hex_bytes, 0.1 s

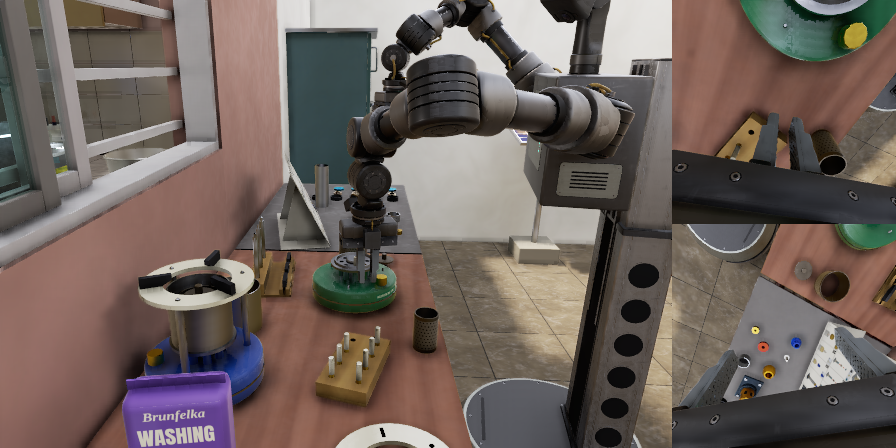R 163 190 1389, 0 100 0, -80 0 -60, 110. L 64 416 913, 0 100 1, 99 0 16, 14. Base. Camera 542, 0 31 95, 100 0 0

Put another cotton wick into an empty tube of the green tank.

8008008008008008000006E37F3835800800800DFF800800800
